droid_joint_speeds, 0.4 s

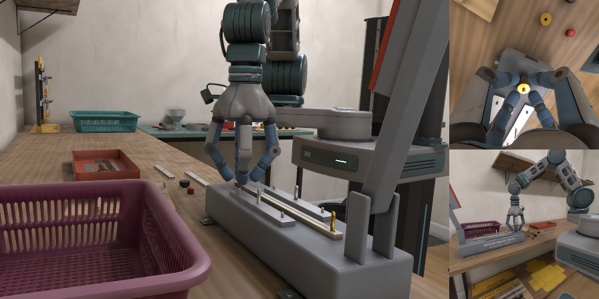R joints 45 -83 26 104 0 50 -110, 481 124 88, 0 0 -100, -86 51 0, 28, tips 0 -24 157, 24 0 157, 0 23 158, -24 0 157. Torso joints 532. Camera 871 664 230, -54 -83 -15, -84 54 3

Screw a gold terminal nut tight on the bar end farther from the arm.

[-0.02, 0.02, -0.02, 0.03, 0.00, -0.01, -1.98, 0.82, 0.000, 0.000, 0.000, 0.000, 0.000, 0.000, 0.000, 0.000, 0.000, 0.000, 0.000, 0.000, 0.000]
